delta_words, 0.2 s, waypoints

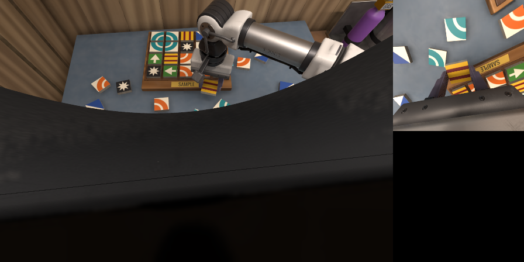R 44 504 385, 1 100 1, -97 1 26, 49. Base. Head -6 66. Camera 579, 0 91 41, 100 0 0

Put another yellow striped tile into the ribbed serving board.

R left 53 down 1 near 26 ccw 3 close 10 B500500500 E500500
